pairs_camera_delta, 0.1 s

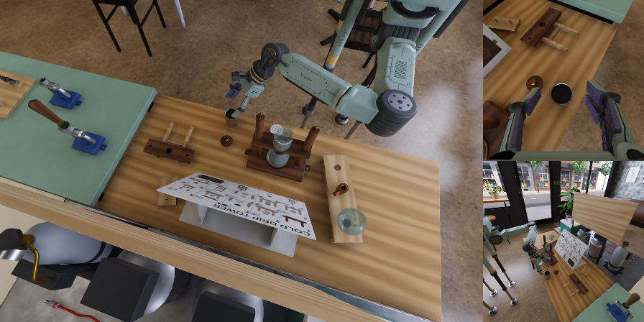R -32 -215 877, -56 44 70, -22 -89 39, 78. Base. Camera 843, -3 -39 -92

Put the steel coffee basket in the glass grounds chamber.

position x=+0 y=+3 z=+4 | base forward=+0 left=+0 turn_left=+0.0
